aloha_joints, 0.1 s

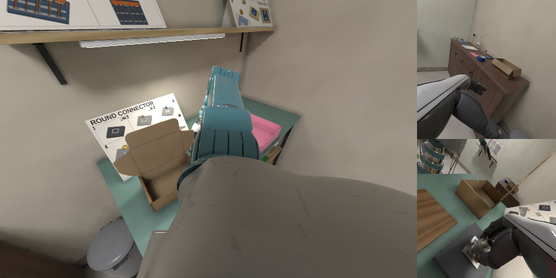R joints 13 99 -79 52 12 75 41, 184 -678 61, 0 0 -100, 66 75 0, 24, tips 15 27 124, 25 66 125, 7 67 125. L joints -11 17 8 144 33 -63 65, 415 194 146, 38 -77 -52, -86 -50 11, 96, tips 15 12 123, 21 -106 124, 4 -106 125. Torso joints 278. Base. Head -86 39. Camera 85 -85 564, 6 -77 -63, -100 -8 0
[-0.201, 0.292, 0.143, 2.508, 0.568, -1.096, 1.137, 1.00, 0.015, 0.012, 0.123, 0.021, -0.106, 0.124, 0.004, -0.106, 0.125, 0.219, 1.730, -1.385, 0.902, 0.212, 1.303, 0.711, 0.25, 0.015, 0.027, 0.124, 0.025, 0.066, 0.125, 0.007, 0.067, 0.125, 0.278, 0.000, 0.000, 0.000, -1.493, 0.687]

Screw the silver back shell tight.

[-0.197, 0.291, 0.141, 2.511, 0.564, -1.102, 1.140, 1.00, 0.015, 0.012, 0.123, 0.021, -0.106, 0.124, 0.004, -0.106, 0.125, 0.331, 1.861, -1.595, 1.198, 0.536, 0.990, 0.825, 0.10, 0.018, 0.048, 0.118, 0.023, 0.056, 0.122, 0.006, 0.058, 0.121, 0.277, 0.000, 0.000, 0.000, -1.493, 0.687]
